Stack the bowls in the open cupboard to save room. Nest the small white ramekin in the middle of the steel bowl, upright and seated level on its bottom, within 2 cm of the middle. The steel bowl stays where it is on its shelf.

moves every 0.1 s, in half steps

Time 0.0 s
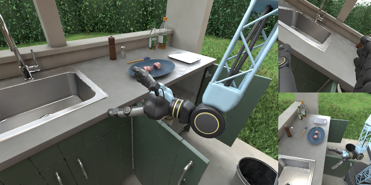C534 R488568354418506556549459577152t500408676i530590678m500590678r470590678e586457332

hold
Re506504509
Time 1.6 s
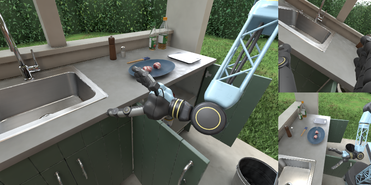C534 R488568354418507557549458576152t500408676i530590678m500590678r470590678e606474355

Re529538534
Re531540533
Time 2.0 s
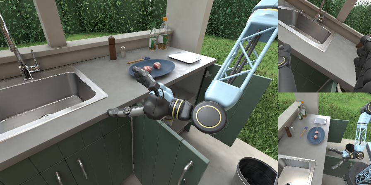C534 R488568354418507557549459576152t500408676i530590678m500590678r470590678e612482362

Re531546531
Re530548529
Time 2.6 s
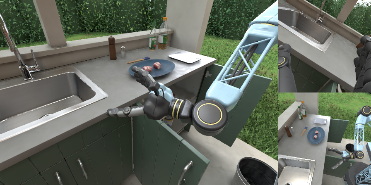C534 R488568354418506556549459577152t500408676i530590678m500590678r470590678e621497370

Re529554524
Re528554522
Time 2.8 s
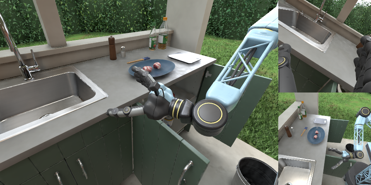C534 R488568354418506556549459577152t500408676i530590678m500590678r470590678e624502373

R500498500e526558520
Re528558520
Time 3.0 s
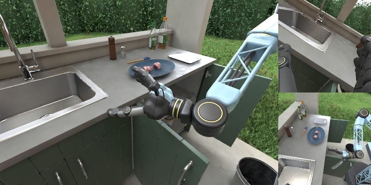C534 R488568354418506556549459577152t500408676i530590678m500590678r470590678e627508375

Re525560518
Re525560516
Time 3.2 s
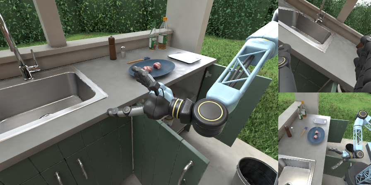C534 R488568354418507556549459577152t500408676i530590678m500590678r470590678e629514377

R502498501502500500500t500501500i500499500m500499500r500499500e524552513
R506498507504500491500t500505500i500495500m500495500r500495500e519506501
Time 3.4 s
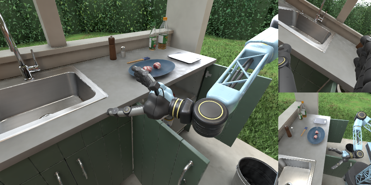C534 R488568354418507556549458576152t500408676i530590678m500590678r470590678e631520378

R512496515507502480500t500508500i500492500m500492500r500492500e512450489
R520494524512504466500t500510500i500490500m500490500r500490500e508402475
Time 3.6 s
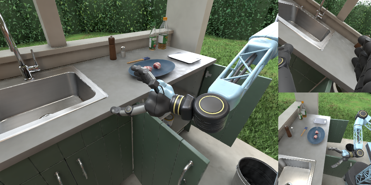C534 R490568357419512558546451574145t500414677i530583679m500583679r470583679e633515377

R524496531514504457500t500504501i500499500m500499500r500499500e507376463
R528494536511504456500t500497499i500501499m500501499r500501499
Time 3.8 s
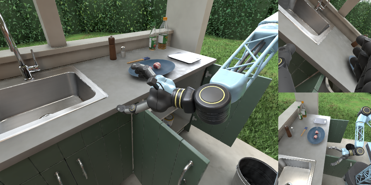C534 R492568359422520559540443572139t500417677i530580679m500580679r470580679e634503374

R528492538509504454500t500499499i500498499m500498499r500498499
R531494540507506453500t500503499
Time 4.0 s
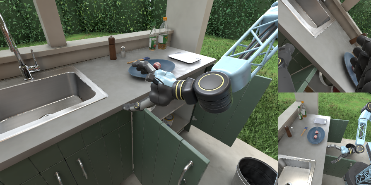C534 R496568365428532561529433569140t500416676i530580678m500580678r470580678e634490368

R533492541505506453500t500505500i500496500m500496500r500496500
R538492542501506456500e503384423
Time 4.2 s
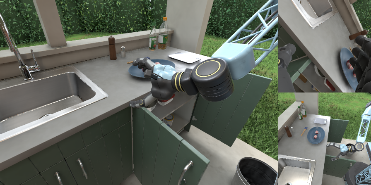C534 R500567369435542563519428567135t500419676i530578678m500578678r470578678e634477361

R540490543497504457500t500510502i500494501m500494501r500494501e505394422
R542488543494504460500t500500499i500499500m500499500r500499500e505404422
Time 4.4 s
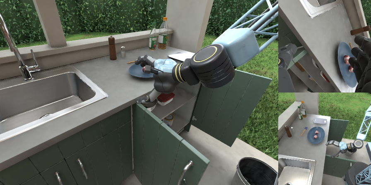C534 R503567372441550564511427567132t500421677i530576678m500576678r470576678e635466353

R544486542493504465500t500500501i500499500m500499500r500499500e505414422
R546486542491504471500t500498499i500502500m500502500r500502500e511430429
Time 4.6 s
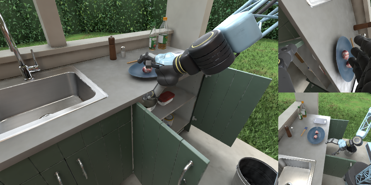C534 R509565378450560563501428569131t500421677i530575678m500575678r470575678e636457345

R545484540488504478500e515442438
R544484536485504483500e520454449
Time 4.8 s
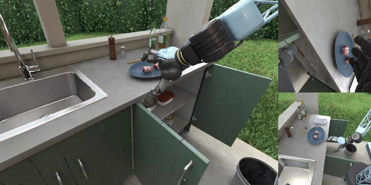C534 R513564381454565561498430572132t500421676i530576678m500576678r470576678e637451339

R546484536487504489500e522462455
R543484532486504493500e526470463
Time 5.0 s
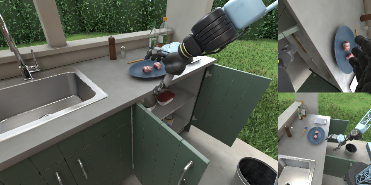C534 R519563386459570558496435576132t500421676i530577678m500577678r470577678e640447334

R543484530484506496500e527478468
R540484527483506498500
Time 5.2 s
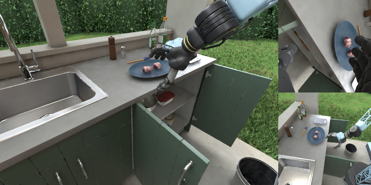C534 R523561388461574554497440580132t500421676i530577678m500577678r470577678e643445331

R537482526482506503500
R539482523481508505500
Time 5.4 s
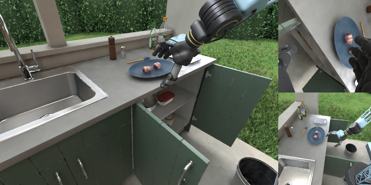C534 R527559391461577550499445584132t500421676i530577678m500577678r470577678e646443329

R542480526477510508500
R549474529471512509500
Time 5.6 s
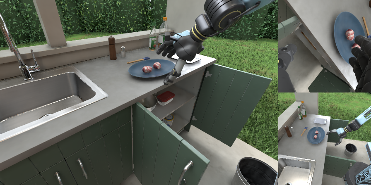C534 R531557393460580545504453588132t500421676i530577678m500577678r470577678e652444328

R560468532466516513500
R567464535464518520500
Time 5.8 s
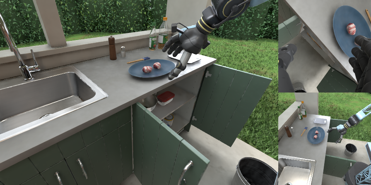C534 R538554396459583537512465593132t500421676i530577678m500577678r470577678e661448330

R570462534463520524500
R570460532466520527500
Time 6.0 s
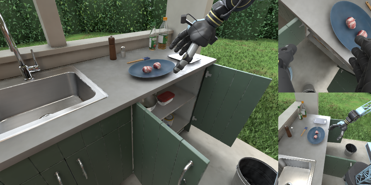C534 R545550399453583530522478595132t500421676i530577678m500577678r470577678e674455333

R567462526471518530500
R564462525476516535500e617578499
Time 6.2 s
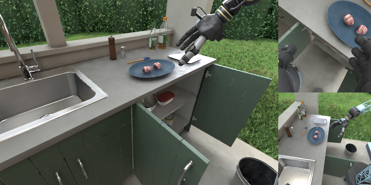C534 R552545402446580525529490595132t500421676i530577678m500577678r470577678e687462334

R566464524480514536500
R566462522486516541500
